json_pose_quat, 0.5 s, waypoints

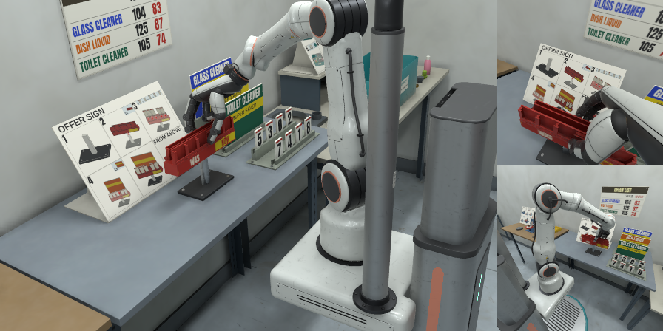R 584 -110 1004, 2 36 -93, 100 1 2, 38, tips 22 37 176, 34 96 178, 9 96 177, -15 61 80, -31 60 72. Base. Camera -358 980 1626, 52 -72 -46, -83 -55 -7
{"arm": {"position": [0.584, -0.110, 1.004], "rotation": [0.123, -0.690, -0.700, -0.136], "gripper": 0.038, "thumb": [0.022, 0.037, 0.176], "index": [0.034, 0.096, 0.178], "middle": [0.009, 0.096, 0.177], "ring": [-0.015, 0.061, 0.080], "little": [-0.031, 0.060, 0.072]}, "base": [0.000, 0.000, 0.000]}

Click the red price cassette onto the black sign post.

{"arm": {"position": [0.584, -0.110, 0.991], "gripper": 0.024, "thumb": [0.027, 0.076, 0.163], "index": [0.031, 0.077, 0.172], "middle": [0.008, 0.078, 0.170]}}
